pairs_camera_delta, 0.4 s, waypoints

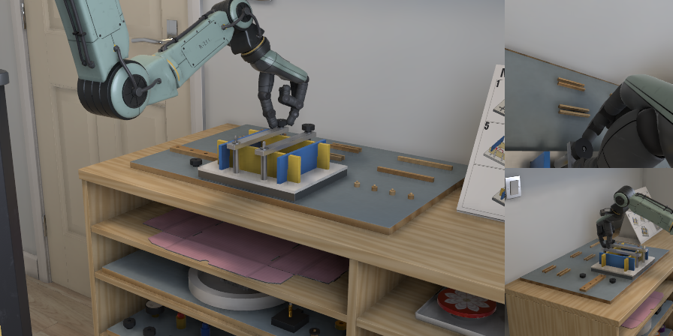R 67 -109 1555, 1 95 30, 93 -12 35, 12, tips 17 33 149, 21 76 150, 9 54 76, -13 51 67. Base. Camera 495, 0 -95 -31

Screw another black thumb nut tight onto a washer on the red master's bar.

position x=-1 y=+0 z=+2 rotation rx=+0.0 ry=-0.1 rz=+0.2 grip=+7 thumb thumb_x=+3 thumb_y=-6 thumb_z=+0 index index_x=-1 index_y=+8 index_z=+0 middle middle_x=+0 middle_y=-1 middle_z=+1 ring ring_x=+0 ring_y=-1 ring_z=+4 | base forward=+0 left=+0 turn_left=+0.0
